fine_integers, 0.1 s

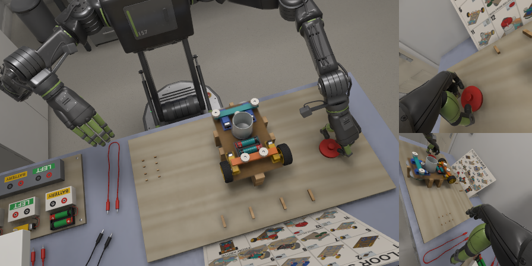R 479 -227 1071, 0 0 -100, 82 57 0, 96, tips 15 -12 123, 21 106 124, 4 106 125, -13 107 122, -28 104 102. L 664 446 864, -1 0 -100, -97 -26 1, 25, tips 16 -19 107, 17 -75 108, 7 -43 75, -10 -40 66, -21 -39 60. Base. Camera 930 26 1712, -46 2 -89, 26 96 -11
47915,-22724,107075,-14555,-27815,30,9600,1496,-1195,12293,2088,10599,12405,396,10614,12504,-1252,10699,12183,-2788,10446,10214,66398,44588,86445,24859,-19144,-165,2466,1630,-1929,10654,1660,-7458,10763,656,-4332,7475,-1019,-4046,6592,-2077,-3904,5955,0,0,0

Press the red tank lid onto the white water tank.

47932,-22709,107077,-14554,-27819,37,9600,1499,-1206,12289,2060,10621,12369,396,10632,12502,-1247,10695,12187,-2766,10402,10197,66403,44612,85593,24864,-19135,-153,1989,1690,-2197,10654,1706,-6978,10761,658,-4311,7446,-1025,-4048,6594,-2068,-3935,5994,3,3,-1
